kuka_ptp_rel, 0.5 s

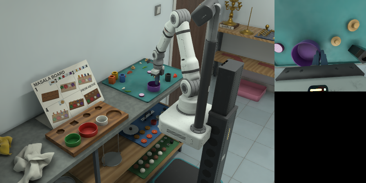R joints 24 21 131 0 29 -26, 413 -158 44, 0 0 -100, 3 -100 0, 4. Torso joints 494. Base. Camera -558 1334 1043, 52 -68 -52, -79 -61 1

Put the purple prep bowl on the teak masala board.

PTP_REL {A1 -11.50, A2 -7.20, A3 3.02, A4 0.06, A5 4.21, A6 11.45}
GRIP(0.0)
